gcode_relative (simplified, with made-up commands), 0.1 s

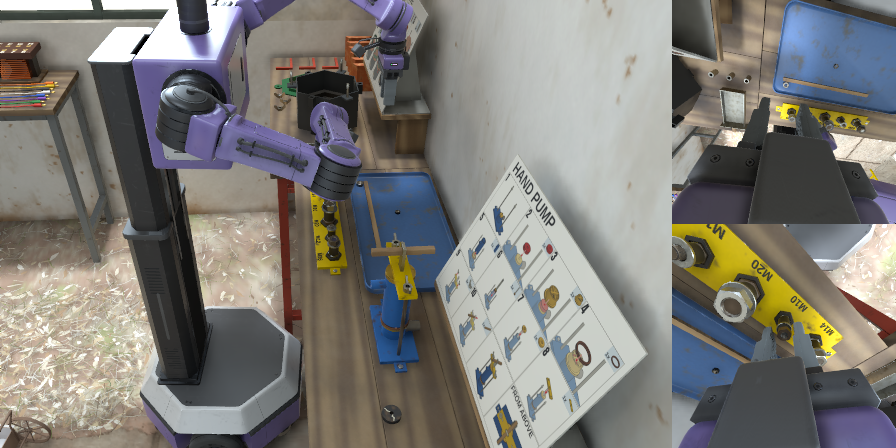R 333 48 61, 0 -1 -100, -84 55 0, 26. L 485 187 270, 0 0 -100, 9 -100 0, 36. Base. Camera 339 -1198 931, 1 79 -62, 100 0 2

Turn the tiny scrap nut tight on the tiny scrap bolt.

T1 G91 G1 X0.0 Y0.0 Z0.0 A0.2 B-0.1 C5.5 S26.0
